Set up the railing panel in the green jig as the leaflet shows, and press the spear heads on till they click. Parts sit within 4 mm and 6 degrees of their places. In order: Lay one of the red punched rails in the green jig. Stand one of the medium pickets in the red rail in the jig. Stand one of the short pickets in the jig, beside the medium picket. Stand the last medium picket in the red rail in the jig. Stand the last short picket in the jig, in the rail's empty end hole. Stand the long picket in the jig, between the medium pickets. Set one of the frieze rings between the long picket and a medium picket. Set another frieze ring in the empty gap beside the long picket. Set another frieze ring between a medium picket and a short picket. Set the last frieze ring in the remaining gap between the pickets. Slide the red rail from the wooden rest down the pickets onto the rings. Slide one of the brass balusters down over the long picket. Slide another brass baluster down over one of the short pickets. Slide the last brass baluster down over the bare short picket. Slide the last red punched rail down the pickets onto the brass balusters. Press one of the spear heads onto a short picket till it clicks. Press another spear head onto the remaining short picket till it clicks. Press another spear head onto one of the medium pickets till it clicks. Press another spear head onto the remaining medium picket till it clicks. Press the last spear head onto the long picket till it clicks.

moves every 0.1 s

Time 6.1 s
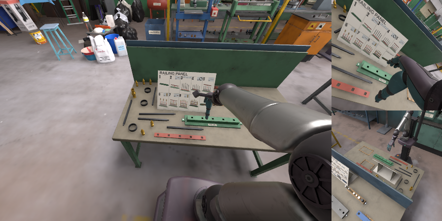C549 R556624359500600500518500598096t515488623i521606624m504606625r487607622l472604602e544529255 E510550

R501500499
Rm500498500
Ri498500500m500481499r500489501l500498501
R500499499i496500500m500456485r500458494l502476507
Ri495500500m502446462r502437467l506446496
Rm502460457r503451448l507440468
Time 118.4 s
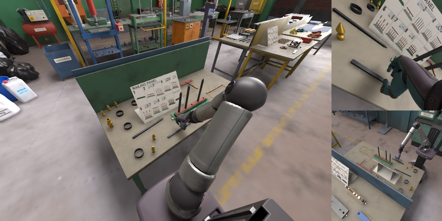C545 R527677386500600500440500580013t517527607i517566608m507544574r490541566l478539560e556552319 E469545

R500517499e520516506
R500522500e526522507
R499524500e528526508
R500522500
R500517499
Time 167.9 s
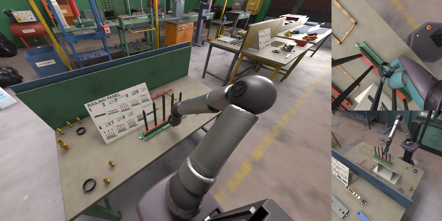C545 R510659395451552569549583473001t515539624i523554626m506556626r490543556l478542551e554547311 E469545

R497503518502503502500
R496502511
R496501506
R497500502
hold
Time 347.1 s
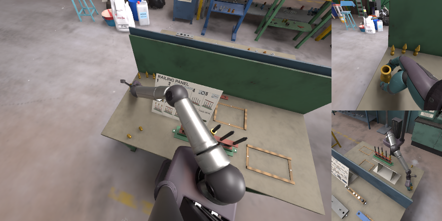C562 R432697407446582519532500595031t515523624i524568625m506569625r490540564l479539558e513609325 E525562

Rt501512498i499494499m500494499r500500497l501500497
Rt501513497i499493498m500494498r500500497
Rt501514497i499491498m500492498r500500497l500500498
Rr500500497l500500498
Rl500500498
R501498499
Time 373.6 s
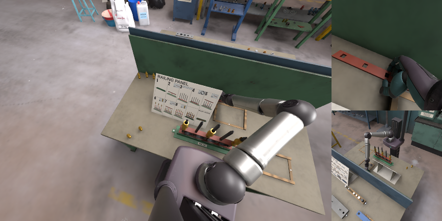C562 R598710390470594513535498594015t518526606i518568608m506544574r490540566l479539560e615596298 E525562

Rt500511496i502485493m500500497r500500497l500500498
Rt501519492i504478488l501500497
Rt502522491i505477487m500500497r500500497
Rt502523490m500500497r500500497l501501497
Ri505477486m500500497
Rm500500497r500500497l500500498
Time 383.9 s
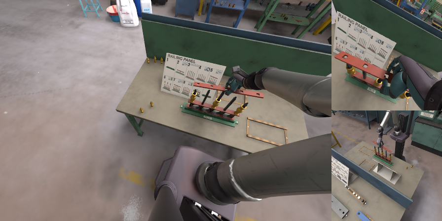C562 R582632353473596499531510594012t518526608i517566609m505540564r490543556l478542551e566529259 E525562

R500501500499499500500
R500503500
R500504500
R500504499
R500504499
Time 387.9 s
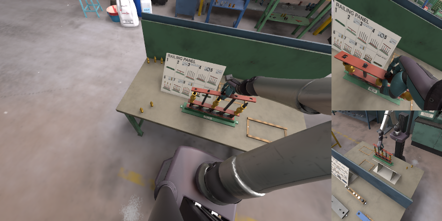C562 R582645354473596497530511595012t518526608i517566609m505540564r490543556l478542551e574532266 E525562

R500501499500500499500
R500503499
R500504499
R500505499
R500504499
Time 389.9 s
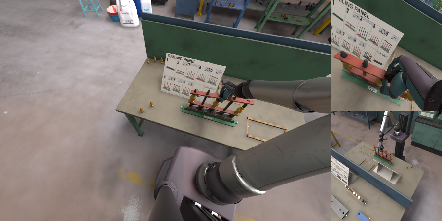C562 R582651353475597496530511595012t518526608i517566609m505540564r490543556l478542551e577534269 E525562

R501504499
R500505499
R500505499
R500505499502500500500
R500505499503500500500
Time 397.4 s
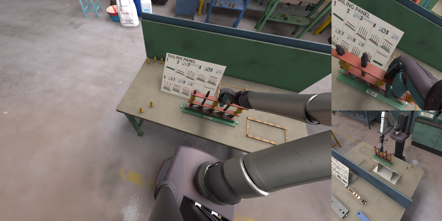C562 R582658353476597507530501596015t504522609i518563605m505540565r490543556l478542551e592540266 E525562

Ri503485490
hold
Ri501485490
hold
Ri497485490
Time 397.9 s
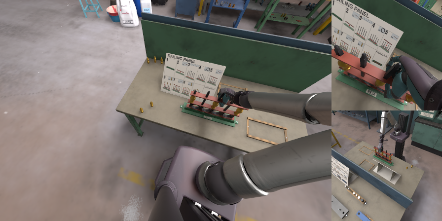C562 R583658353476597507531501595015t505521610i523562605m505540565r490543556l478542551e591540266 E525562

hold
Ri503485490
hold
hold
hold
hold
Ri504484489
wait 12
Ri504483489
hold
hold
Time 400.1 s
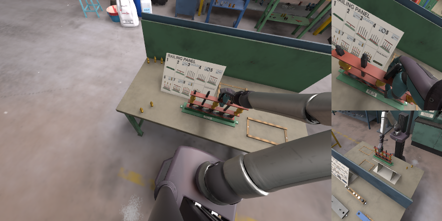C562 R583658353476597507530501596015t504520610i518561605m505540565r490543556l478542551e591540266 E525562

hold
hold
hold
hold
hold
Ri505483488
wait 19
Rt503509497
hold
hold
hold
hold
hold
hold
hold
Ri505483487
hold
hold
hold
Rt502509497
Ri505483488
hold
hold
hold
hold
hold
hold
hold
hold
hold
hold
hold
hold
hold
hold
hold
hold
Rt501509497i504483489
hold
hold
hold
hold
hold
hold
hold
hold
hold
hold
hold
hold
R500501500
R500501501
R501500502
R501500502t502509497
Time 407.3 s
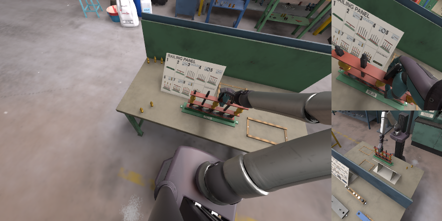C562 R583658354476597506530501595016t504520610i519561604m505540565r490543556l478542551e591540267 E525562

R501501502
hold
hold
Ri504484490
hold
hold
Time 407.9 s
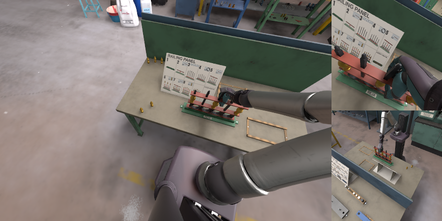C562 R583658354476597506530501595016t505519611i519560604m505540565r490543556l478542551e591540268 E525562

Ri504485490
Rt501510497
hold
hold
Rt501510496
Ri504486490
hold
Ri503486491
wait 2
R500500500
Rt500510497i502487491
hold
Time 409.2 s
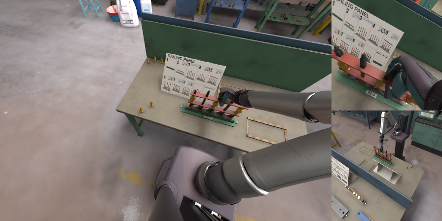C562 R583658354476597506530501595016t505519611i519560604m505540565r490543556l478542551e591540268 E525562

hold
Rt500510496
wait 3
Ri502488491
R501500501i502488492
R500500502
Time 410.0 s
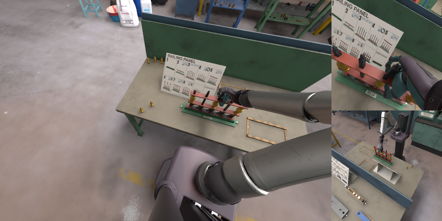C562 R583658354476597507530501595016t506519611i525560604m505540565r490543556l478542551e591540268 E525562

R499500502
R501500503
hold
hold
hold
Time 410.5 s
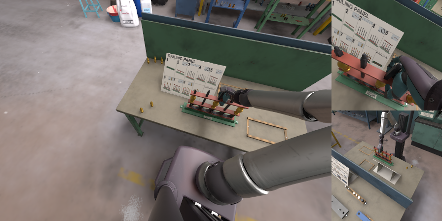C562 R583658355476597506530501595015t504520610i520560604m505540565r490543556l478542551e591541268 E525562

Ri501488493
Ri500488493
hold
hold
Rt501509497i502488493
hold
Rt502509497
hold
hold
Ri502489493
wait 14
R500500499500500500500
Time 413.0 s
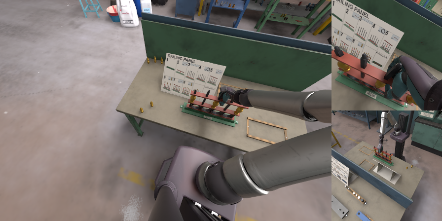C562 R583658355476597506530501595016t504520610i518561605m505540565r490543556l478542551e591541268 E525562

hold
Rt502509497
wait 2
Rt503511497
Rt507505499i496503497m501501504r500498504l501498503
Rt512503499i493508501m501502506l500499503
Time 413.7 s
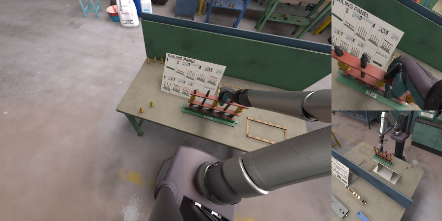C562 R583658355476597506530502595016t507521610i518563604m506541567r490542558l478541553e591540268 E525562

Rt514502499i491511503m500502507r500498507l500498505
Rt510500499i493512505m500502505r500500504l500499503
Rt506500499i497510503r500500504
Ri499506502l500500502
Rm500501501r500500502
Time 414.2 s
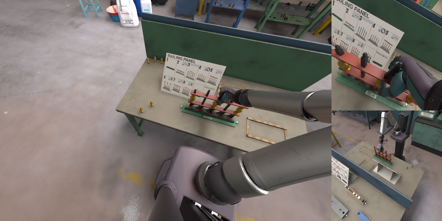C562 R583658355476597506530501596026t520520610i515579610m506543573r490541564l478540557e591541268 E525562

Rr500500502
Rt500501500l501500501
Rt499501500r500499501l501500501
Rt498500500
Rt497500499l500499501
R500499499t497499499
Rt497498499
Rt497498500
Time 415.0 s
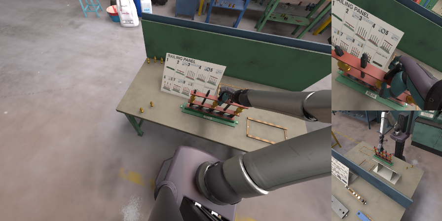C562 R583658355476597506530501595029t517518609i515580611m506544574r490540566l478539559e591541268 E525562

hold
Rt499499500
Rt500497500
hold
hold
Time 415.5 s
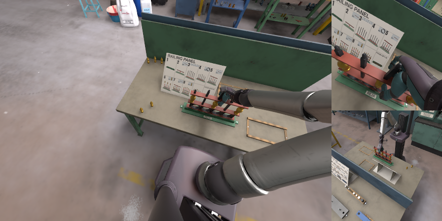C562 R583658355476597506530501595033t515514609i515580611m506544574r490540566l478539560e591541268 E525562

hold
R500495499
R501490499501500500500
R501479498
R501469497
R501459497
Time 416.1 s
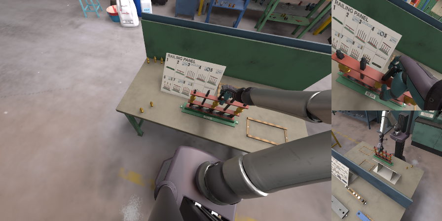C562 R583652355476597507530501595033t515514609i515580611m506544574r490540566l478539560e587538264 E525562

R501453499
R501453500
R501456500
R500466500
R500476499
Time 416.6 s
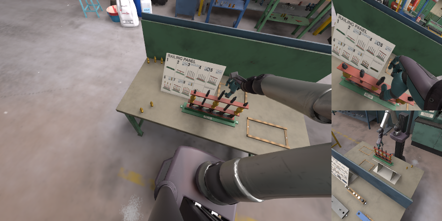C562 R584634355476597507530500595033t515514609i515580611m506544574r490540566l478539559e573530256 E525562

R500487499
R500494499
hold
hold
Ri500501500
Rt501498504i500504505m500500504
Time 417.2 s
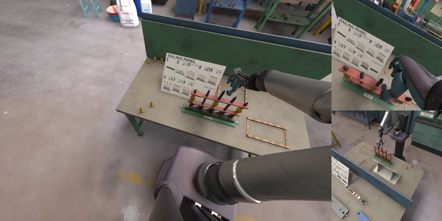C562 R584631355476597507530501595033t515514609i515580611m506544574r490540566l478539560e571529255 E525562

Rt503491511i502512512m499505523
Rt500483514i504519513m499528544
Rt500479509i505517508m500554543
Rt501484503i506511502m501551525
Rt500493500i505505500m501535506
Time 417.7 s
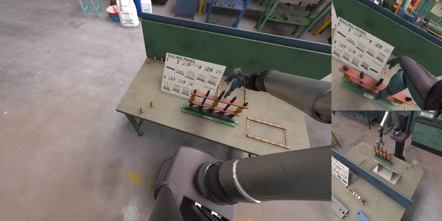C562 R584631355476597507530501596096t517489624i522605625m506596626r490540566l478539560e571529255 E525562

Rt499497499m501515499
hold
Rm500502500
Rt499499500
hold
hold
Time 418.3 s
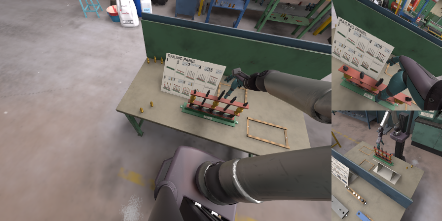C562 R584631355476597507530501595096t515488623i524606624m506606625r490540566l478539560e571529255 E525562

hold
R497498500t500505502i500492502m500494500
R492496500501500499500t500512502i500483502m500488500
R483494502502499499500t500512501i500485501m500489500
R473492503503498500500t500511500i500490499m500489499
R461491505505497501500i500491500m500488500
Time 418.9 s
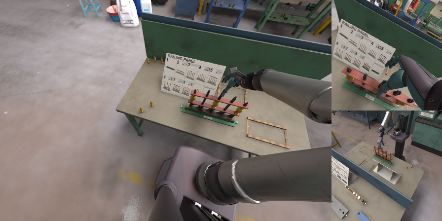C562 R580630356476597508529499596079t515498625i524589626m506595626r490540566l478539560e568529255 E525562

R452492506507496501500i500489500m500488500
R443495507509495502500t500503498i500488500m500488500
R437500509511494503500t500510500i500489500m500488500
R435507510511494503500t500512500i500495500m500495500
R435514510511494502500t500512500i500497500m500495500
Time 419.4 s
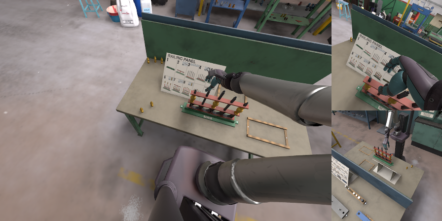C562 R558628360473595518523488597049t515510625i524573626m506575625r490540566l478539560e569529255 E525562

R436521511509496501500t500510500m500497500
R437526511507497501500t500508499i500494499m500493499r500500499l500501499
R439531512504498500500t500503500i500499500m500499500r499500500l501500500
R441535511502500498500t501510498i499495499m500495499r500500499l501500499e499521565
R444539511499502496500t500500501i500503500m500502500r500500501l500500501e487524568
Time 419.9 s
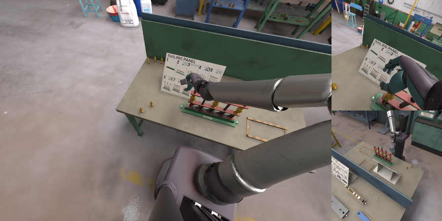C562 R528639366471592526518478596030t515524624i523569625m506570625r490540566l479539559e575535275 E525562

R445542510496503494500t500498500e476526568
R447544510494504493500e466529565
R447545509492505492500e459532561
R448546508491506491500e454536557
R448547507490507491500
